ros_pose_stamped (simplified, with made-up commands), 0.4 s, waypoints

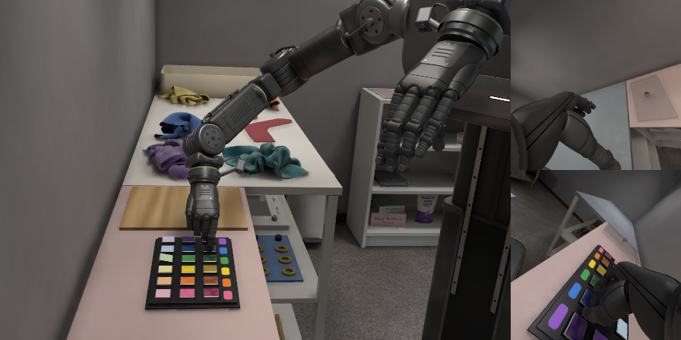R 375 -352 30, 0 0 -100, 58 82 0, 16, tips 13 20 105, 13 60 105, 5 37 53, -9 35 47, -18 35 43. L 465 122 360, 0 0 -100, -100 0 0, 81, tips 13 10 103, 18 -89 104, 3 -90 105, -11 -90 102, -24 -88 86. Base. Camera 967 425 519, -64 -70 -32, -75 66 5
right_pose: {position: {x: 0.3748, y: -0.3524, z: 0.0302}, orientation: {x: 0.303, y: 0.953, z: 0.001, w: 0.001}}
right_gripper: {position: 0.0163}
right_thumb: {thumb_x: 0.0128, thumb_y: 0.0198, thumb_z: 0.1045}
right_index: {index_x: 0.0127, index_y: 0.0601, index_z: 0.1053}
right_middle: {middle_x: 0.0052, middle_y: 0.0373, middle_z: 0.0530}
right_ring: {ring_x: -0.0087, ring_y: 0.0348, ring_z: 0.0475}
right_little: {little_x: -0.0183, little_y: 0.0350, little_z: 0.0427}
left_pose: {position: {x: 0.4646, y: 0.1217, z: 0.3601}, orientation: {x: 0.708, y: -0.707, z: -0.001, w: 0.000}}
left_gripper: {position: 0.0806}
left_thumb: {thumb_x: 0.0126, thumb_y: 0.0103, thumb_z: 0.1033}
left_index: {index_x: 0.0177, index_y: -0.0891, index_z: 0.1042}
left_middle: {middle_x: 0.0033, middle_y: -0.0895, middle_z: 0.1052}
left_ring: {ring_x: -0.0105, ring_y: -0.0901, ring_z: 0.1021}
left_little: {little_x: -0.0237, little_y: -0.0879, little_z: 0.0857}
base: {forward: 0.0000, left: 0.0000, turn_left: 0.000}

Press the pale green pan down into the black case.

right_pose: {position: {x: 0.3843, y: -0.3417, z: 0.0558}, orientation: {x: 0.303, y: 0.953, z: 0.001, w: 0.000}}
right_gripper: {position: 0.0235}
right_thumb: {thumb_x: 0.0129, thumb_y: 0.0145, thumb_z: 0.1045}
right_index: {index_x: 0.0127, index_y: 0.0644, index_z: 0.1053}
right_middle: {middle_x: 0.0052, middle_y: 0.0366, middle_z: 0.0607}
right_ring: {ring_x: -0.0086, ring_y: 0.0339, ring_z: 0.0538}
right_little: {little_x: -0.0183, little_y: 0.0337, little_z: 0.0483}
left_pose: {position: {x: 0.4647, y: 0.1216, z: 0.3601}, orientation: {x: 0.708, y: -0.707, z: -0.002, w: 0.000}}
base: {forward: -0.0001, left: 0.0000, turn_left: 0.000}
